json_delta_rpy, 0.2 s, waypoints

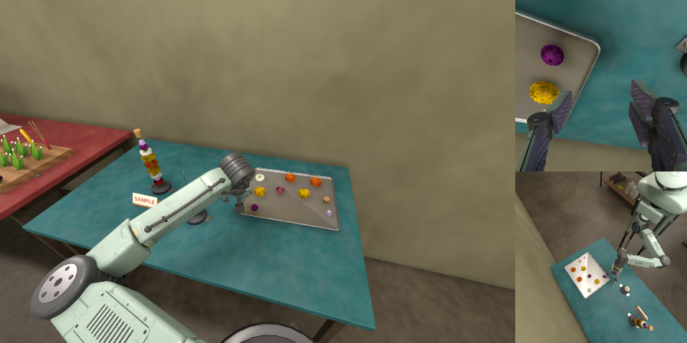R 714 150 88, 47 16 -87, -31 95 0, 63. Base. Head 8 39. Camera 241 11 598, 77 10 -63, 13 -99 0

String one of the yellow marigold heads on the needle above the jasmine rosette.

{"arm": {"position": {"x": 40.6, "y": -33.8, "z": -5.0}, "rotation": {"roll": -0.1, "pitch": -0.3, "yaw": -0.3}}, "base": {"forward": 0.0, "left": 0.3, "turn_left": 0.0}, "head": {"pan": 0.1, "tilt": 0.0}}
